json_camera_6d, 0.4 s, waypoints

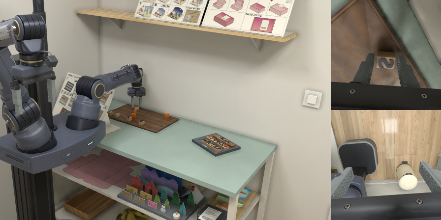R -381 -18 1086, -5 93 36, -51 29 -81, 110. L -193 -31 2448, -5 93 36, 95 -7 30, 38. Base. Camera 892, 5 -93 -36
{"right": {"position": [-0.381, -0.018, 1.086], "rotation": [0.860, 0.222, -0.460, -0.508, 0.288, -0.812], "gripper": 0.110}, "left": {"position": [-0.193, -0.031, 2.448], "rotation": [-0.301, -0.353, 0.886, 0.952, -0.065, 0.298], "gripper": 0.038}, "base": [0.000, 0.000, 0.000]}

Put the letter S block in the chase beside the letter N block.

{"right": {"position": [-0.381, -0.018, 1.086], "rotation": [0.860, 0.222, -0.459, -0.508, 0.288, -0.812], "gripper": 0.110}, "left": {"position": [-0.193, -0.031, 2.448], "rotation": [-0.302, -0.354, 0.885, 0.952, -0.066, 0.298], "gripper": 0.023}, "base": [0.000, 0.000, 0.000]}
